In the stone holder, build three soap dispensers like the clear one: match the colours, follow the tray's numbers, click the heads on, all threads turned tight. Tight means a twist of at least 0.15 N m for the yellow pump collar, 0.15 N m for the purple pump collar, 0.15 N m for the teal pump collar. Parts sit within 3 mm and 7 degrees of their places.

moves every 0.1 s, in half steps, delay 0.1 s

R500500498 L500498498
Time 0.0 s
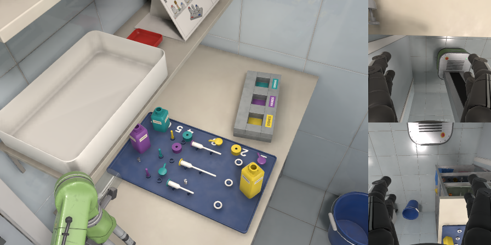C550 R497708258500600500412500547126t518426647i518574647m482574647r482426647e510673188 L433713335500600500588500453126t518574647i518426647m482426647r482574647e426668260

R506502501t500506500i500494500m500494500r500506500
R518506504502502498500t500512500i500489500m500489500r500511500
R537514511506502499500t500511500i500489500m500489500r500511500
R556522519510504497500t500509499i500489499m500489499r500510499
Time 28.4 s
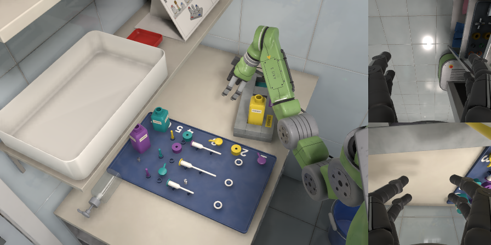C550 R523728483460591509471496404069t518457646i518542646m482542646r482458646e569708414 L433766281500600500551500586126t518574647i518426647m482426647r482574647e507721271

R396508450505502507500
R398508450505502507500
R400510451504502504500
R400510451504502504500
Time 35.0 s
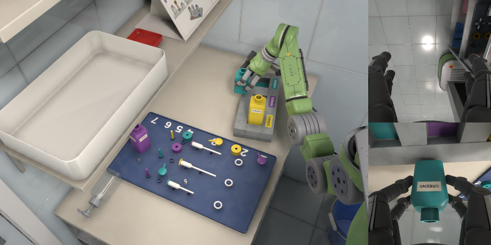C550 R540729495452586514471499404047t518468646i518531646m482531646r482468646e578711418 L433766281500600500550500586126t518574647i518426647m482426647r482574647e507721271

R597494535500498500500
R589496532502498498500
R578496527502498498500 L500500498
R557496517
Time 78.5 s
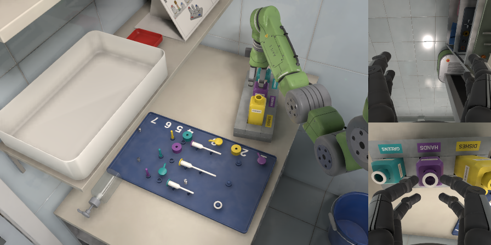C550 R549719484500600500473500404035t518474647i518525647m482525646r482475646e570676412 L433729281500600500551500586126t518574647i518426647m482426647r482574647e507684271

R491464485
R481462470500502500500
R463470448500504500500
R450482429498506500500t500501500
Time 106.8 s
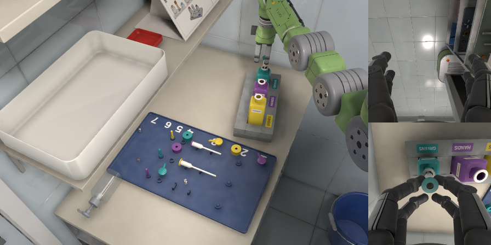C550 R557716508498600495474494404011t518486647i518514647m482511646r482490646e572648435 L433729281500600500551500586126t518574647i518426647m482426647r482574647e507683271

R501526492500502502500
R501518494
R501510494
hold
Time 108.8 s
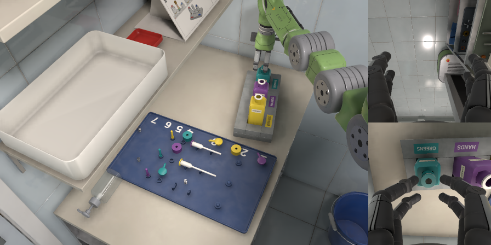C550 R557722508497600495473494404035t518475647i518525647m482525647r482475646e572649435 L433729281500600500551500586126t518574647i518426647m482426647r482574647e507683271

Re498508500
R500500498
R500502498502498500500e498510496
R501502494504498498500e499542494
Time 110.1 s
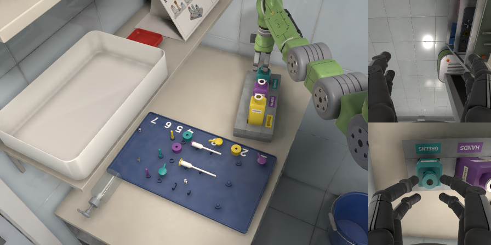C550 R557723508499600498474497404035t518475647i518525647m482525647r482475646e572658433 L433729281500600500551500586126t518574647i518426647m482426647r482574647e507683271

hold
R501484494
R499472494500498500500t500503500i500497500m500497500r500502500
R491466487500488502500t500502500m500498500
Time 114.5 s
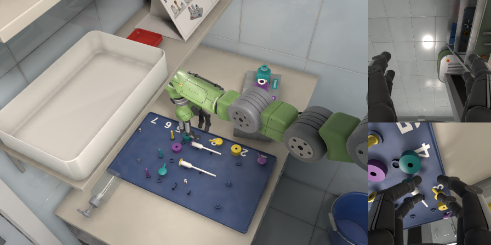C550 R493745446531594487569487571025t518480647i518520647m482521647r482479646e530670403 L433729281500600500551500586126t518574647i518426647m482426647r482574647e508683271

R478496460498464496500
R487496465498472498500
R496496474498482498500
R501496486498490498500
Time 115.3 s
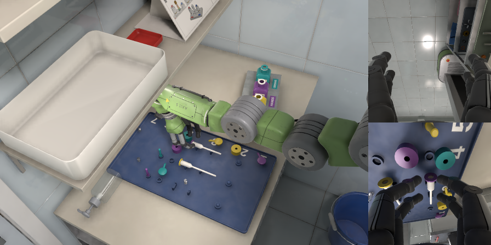C550 R486744437537593496545486588025t518479647i518520647m482521647r482479646e525670396 L433729281500600500551500586126t518574647i518426647m482426647r482574647e508683271

hold
R504498500
R506498501
hold
hold
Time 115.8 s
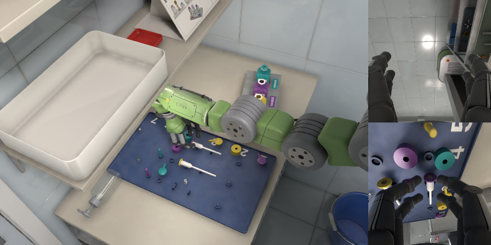C550 R487744437537593496545486588025t518479647i518520647m482521647r482479646e526670396 L433729281500600500551500586126t518574647i518426647m482426647r482574647e508683271

hold
R508504497
R514510495
R525520492
R531524489
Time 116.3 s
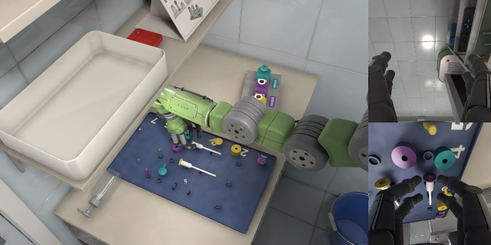C550 R488745437537593496545486588025t518479647i518520647m482521647r482479646e527671396 L433729281500600500551500586126t518574647i518426647m482426647r482574647e508683271

R529522491
R519514494
R511506495
hold
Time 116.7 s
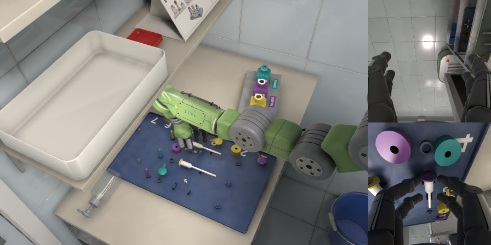C550 R493750436537593496545486588025t518479647i518520647m482521647r482479646e531677393 L433729281500600500551500586126t518574647i518426647m482426647r482574647e508683271

hold
Rt500503500i500497500m500497500r500502500
Rt500505500i500495500m500495500r500508500
Rt500505500i500495500m500495500r500504500
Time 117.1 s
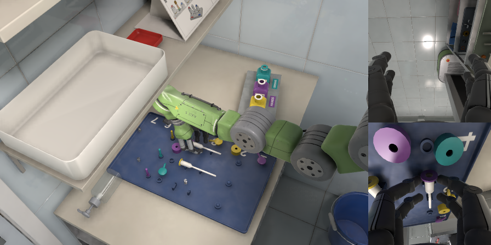C550 R493750435537593496545486588022t518481647i518519647m482520647r482480646e532677393 L433729281500600500551500586126t518574647i518426647m482426647r482574647e508683271

Rt500505500i500495500m500495500r500505500
Rt500505500i500495500m500495500r500505500
Rt500501500i500499500m500499500r500501500
Rt500503498i500494497m500495498r500504498
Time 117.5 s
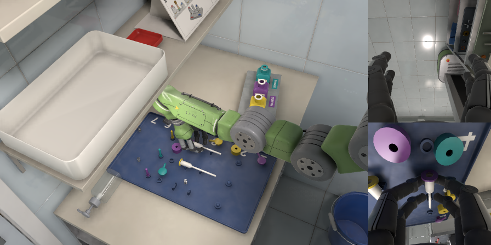C550 R493750435537593496545486588013t518486647i518515647m482514647r482487647e532677393 L433729281500600500551500586126t518574647i518426647m482426647r482574647e508683271

Rt500504498i500492497r500504498
Rt500506498i500491497m500494498r500506498
Ri500493498r500504499
hold
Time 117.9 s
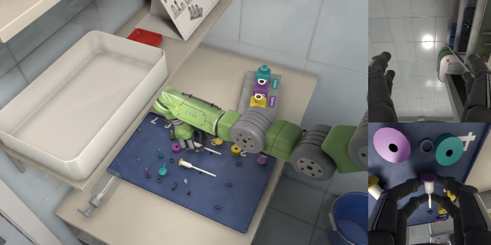C550 R493750435537593496545486588011t518486646i518514646m482509645r482491645e532677393 L433729281500600500551500586126t518574647i518426647m482426647r482574647e508683271

hold
R502486500
R504474500500502500500
R510468499500510500500
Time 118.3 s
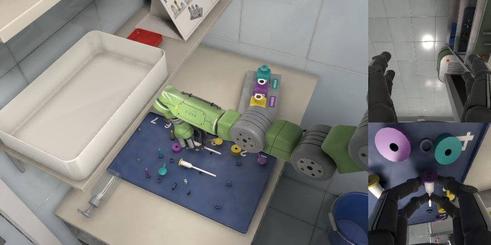C550 R493748436537593496545486588011t518486647i518514647m482508644r482492644e532677393 L433729281500600500551500586126t518574647i518426647m482426647r482574647e508683271

R520472500498518496500
R530480503496526496500
R538488505496534496500
R542496504496538496500
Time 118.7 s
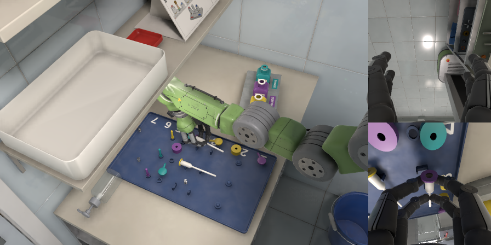C550 R497744436537592489558486581011t518486647i518514647m482508644r482492644e533674394 L433729281500600500551500586126t518574647i518426647m482426647r482574647e508683271

R542498506496538498500
R544500506498538500500
R546498506498538502500
R546496506500536504500
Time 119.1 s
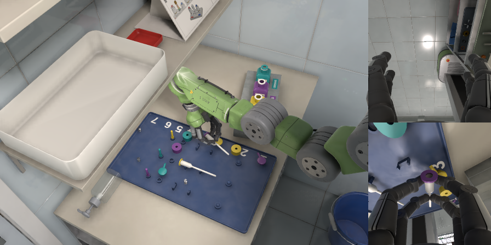C550 R506744437533591477578487561011t518486647i518514647m482508644r482492644e539675398 L433729281500600500551500586126t518574647i518426647m482426647r482574647e508683271

R544492506501536506500
R541486508501536506500
R539476512501536506500
R537466517506536505500
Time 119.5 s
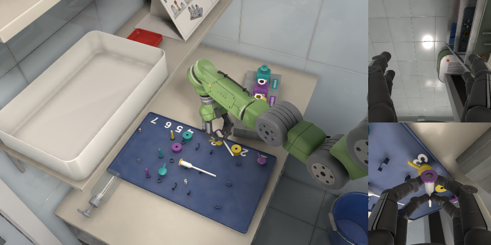C550 R514741439522593470592491538011t518486647i518514647m482508644r482492644e549678398 L433729281500600500550500586126t518574647i518426647m482426647r482574647e508683271

R534458519506536505500
R532448521508536505500
R530442523508536503500
R530438525508534503500
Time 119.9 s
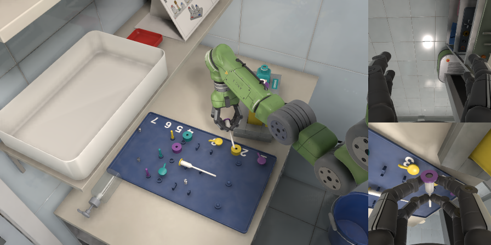C550 R521730444509595471599493508011t518486647i518514647m482508644r482492644e558676397 L433729281500600500551500586126t518574647i518426647m482426647r482574647e507683271

R530438525508534503500
R530442525508536501500
R530446525508536501500
R530450525508536501500
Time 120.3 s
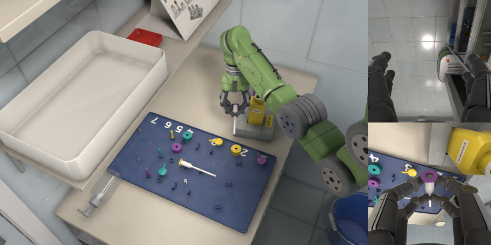C550 R527718450500597476598496481011t518486647i518514647m482508644r482492644e563670398 L433729281500600500551500586126t518574647i518426647m482426647r482574647e507683271

R532456525508536499500
R532462523506536499500
R534468523506536499500
R536474523506536499500
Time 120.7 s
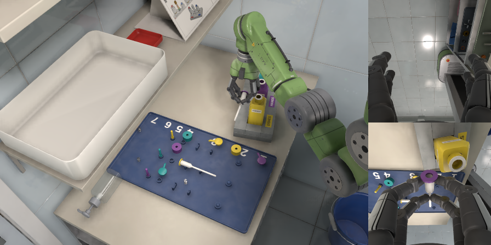C550 R534710456495598482589497455011t518486647i518514647m482508644r482492644e567666398 L433729281500600500551500586126t518574647i518426647m482426647r482574647e507683271

R536480521506536499500e518492502 Le498502500
R536484521506536499500
R538486520506536499500
R538488520504536496500e516500503 Le498502500
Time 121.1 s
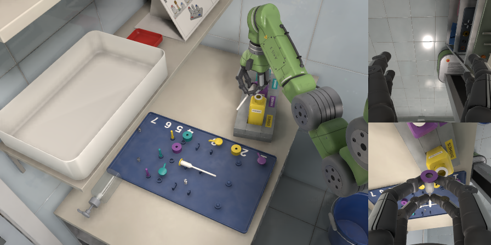C550 R540707461492599488576498435011t518486647i518514647m482508644r482492644e570665398 L433729281500600500551500586126t518574647i518426647m482426647r482574647e507683271

R538490522504538496500e513500507
R538492520504538496500e514504505
R541494518504536496500e514504503
R541492518504536496500e514502501
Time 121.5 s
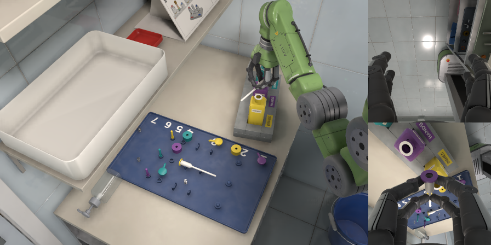C550 R549705466491599493555499417011t518486647i518514647m482508644r482492644e574666399 L433729281500600500550500586126t518574647i518426647m482426647r482574647e507684271

R541496516504536496500e514504499
R543500512505536494500e512512501 Le498498500
R545506508503536494500e512510495
R548512504503538492500e515508491
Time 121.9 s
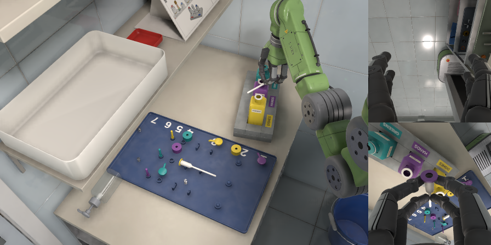C550 R558705469493600498531500405011t518486647i518514647m482508644r482492644e577667399 L433729281500600500551500586126t518574647i518426647m482426647r482574647e507684271

R550518499503538492500e513516491 Le498498500
R553528493501536490500
R557534493499534490500
R559540495497534488500
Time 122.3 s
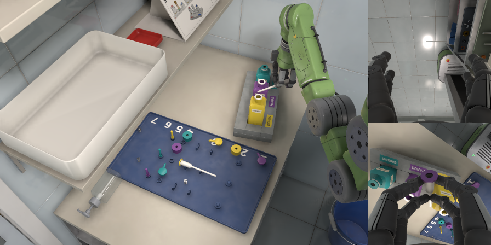C550 R569710469499600500503500400011t518486647i518514647m482508644r482492644e580671397 L433729281500600500551500586126t518574647i518426647m482426647r482574647e507683271

R556546501497532488500e512518497
R547550514499528488500
R536552525499526490500
R524540524501518492500
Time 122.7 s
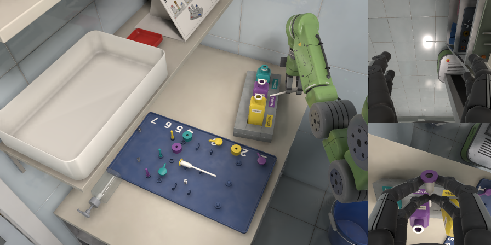C550 R580722472508600497478499402011t518486647i518514647m482508644r482492644e583677399 L433729281500600500551500586126t518574647i518426647m482426647r482574647e507683271

R512526517500510496500
R505510509502504498500
hold
hold
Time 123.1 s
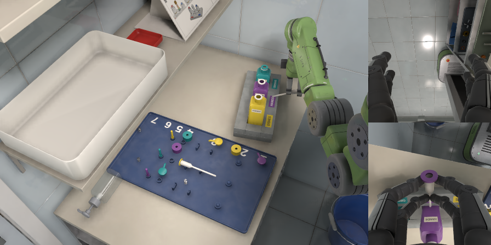C550 R582726475510599497473500404011t518486647i518514647m482508644r482492644e583679401 L433729281500600500551500586126t518574647i518426647m482426647r482574647e507683271

R500498496500500500500
hold
Rt500505498i500494498r500499500
R492504501t500504499i500495499m500501501
R484506503t500503499i500496499m500502501r500498501
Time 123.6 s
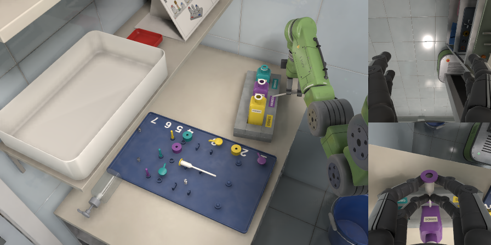C550 R582726475510599497473500404011t518486647i518514647m482508644r482492644e582679402 L433729281500600500551500586126t518574647i518426647m482426647r482574647e507683271

R478496504m500503501r500498501
R476484504i500496499r500498501
R478472504502500502500t500502499r500498501
R478464504501500506500m500501500
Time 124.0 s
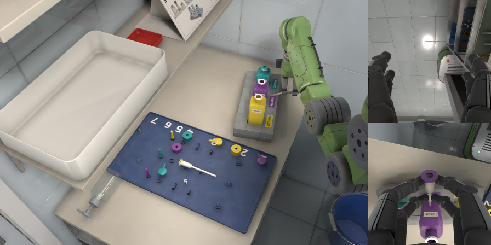C550 R578725476510599497473500404012t518486647i518515647m482510645r482490645e581678403 L433729281500600500551500586126t518574647i518426647m482426647r482574647e507683271

R473458506503500510500m500501500
R467458507505500514500i500497499r500499500
R461462508506500519500
R457464510506500523500
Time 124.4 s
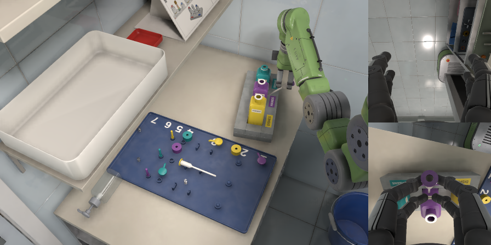C550 R571717478503600499473500404013t518486647i518515647m482511646r482489646e580674404 L433729281500600500551500586126t518574647i518426647m482426647r482574647e507683271

R453470512506500525500
R455476510506500525500m500501500
R463484509506500521500
R478490504505500514500
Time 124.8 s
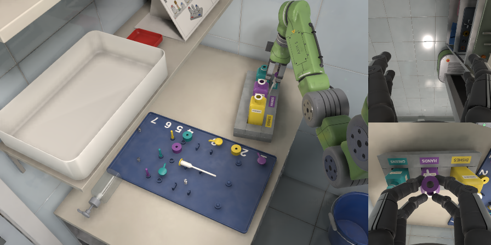C550 R561711481487599503473500404012t518486646i518515647m482511646r482489646e579674406 L433729281500600500551500586126t518574647i518426647m482426647r482574647e507683271

R494488499502500502500
R507480495497500490500
R511458495496500482500
R511438495494500479500
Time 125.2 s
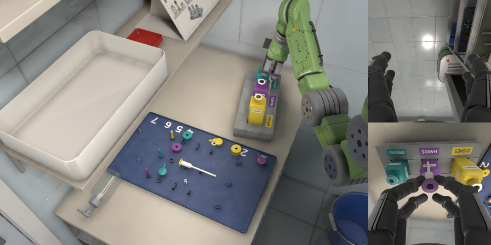C550 R559708481486599503473500404012t518486646i518515647m482512646r482489646e578670408 L433729281500600500551500586126t518574647i518426647m482426647r482574647e507683271

R502426496494500479500
R494426497495500484500
R490442501
R488464501500500496500
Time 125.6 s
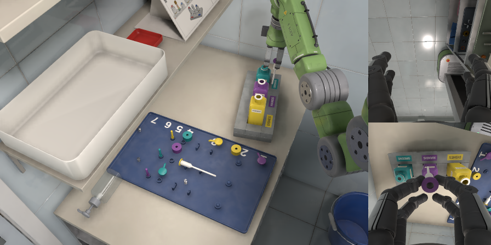C550 R559693481499600500473500404012t518486646i518515647m482512646r482489646e575655410 L433729281500600500551500586126t518574647i518426647m482426647r482574647e507683271

R492484499
R498494498500500500500
R500498498
hold
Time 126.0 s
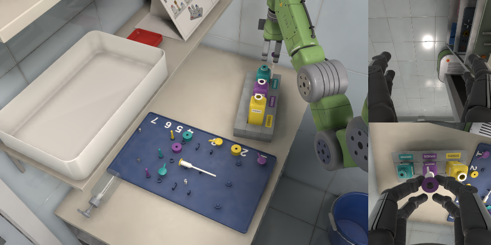C550 R557690482500600500473500404012t518486646i518515647m482512646r482489646e574653411 L433729281500600500551500586126t518574647i518426647m482426647r482574647e507683271

hold
R494498499498500500500
R488500501
R477500506496500502500
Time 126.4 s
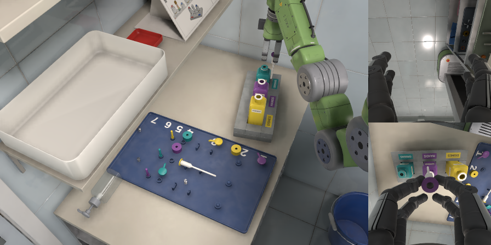C550 R557690482500600499473499404012t518486646i518515647m482512646r482489646e573653411 L433729281500600500551500586126t518574647i518426647m482426647r482574647e507683271

R469502507494500503500
R473500506
R482502502498500502500
R492510499
